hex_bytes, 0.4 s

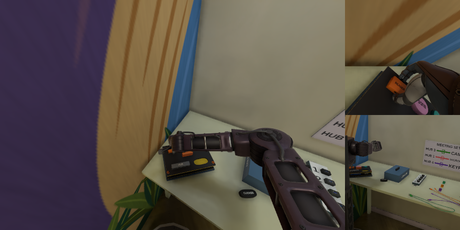R -1 542 357, 0 100 0, -20 0 98, 36, tips 12 14 104, 20 63 105, 6 64 105, -9 35 49, -19 35 44. Base. Camera 1392, 0 65 76, 100 0 0

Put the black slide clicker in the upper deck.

7407466BC80280180F4328077458008008C98008008C18008027F68318087EC81E800800800
